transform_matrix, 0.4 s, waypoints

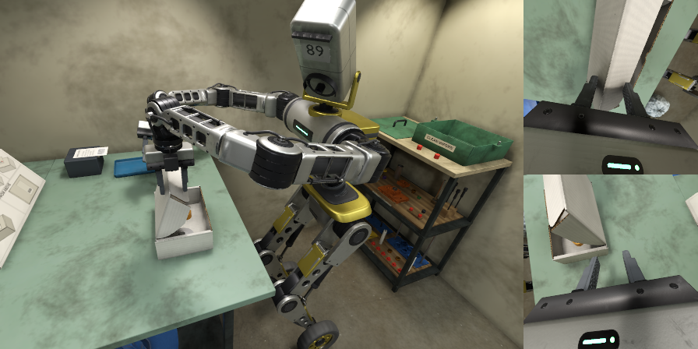R 554 -178 162, 22 64 -74, 98 -10 20, 42. L 509 45 187, 1 0 -100, -100 2 -1, 46. Base. Camera 530 660 599, -35 -78 -52, -93 37 7
right matrix: -0.050 0.975 0.216 0.554 0.762 -0.102 0.640 -0.178 0.646 0.197 -0.737 0.162; gripper: 0.042
left matrix: -0.017 -1.000 0.012 0.509 -1.000 0.016 -0.004 0.045 0.004 -0.012 -1.000 0.187; gripper: 0.046
base: 0.000 0.000 0.000

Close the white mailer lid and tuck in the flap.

right matrix: -0.084 0.885 0.458 0.561 0.865 -0.164 0.475 -0.204 0.495 0.436 -0.751 0.157; gripper: 0.038
left matrix: -0.015 -0.983 0.183 0.475 -1.000 0.014 -0.006 0.046 0.004 -0.183 -0.983 0.147; gripper: 0.044
